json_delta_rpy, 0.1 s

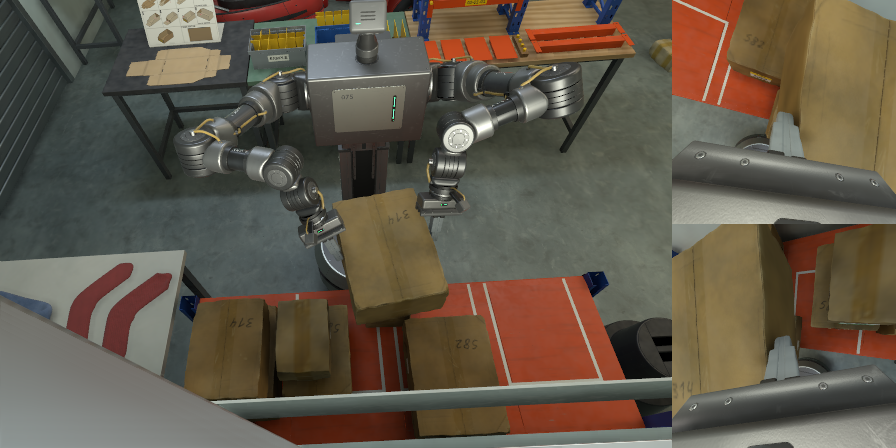R 581 -112 388, 35 38 -86, 28 -92 -29, 0. L 538 146 389, 45 -11 -89, 8 -98 16, 0. Base. Camera 1080 -79 1318, -54 -3 -84, 3 100 -6

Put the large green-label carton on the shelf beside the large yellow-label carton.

{"base": {"forward": -1.0, "left": 0.0, "turn_left": 0.1}}
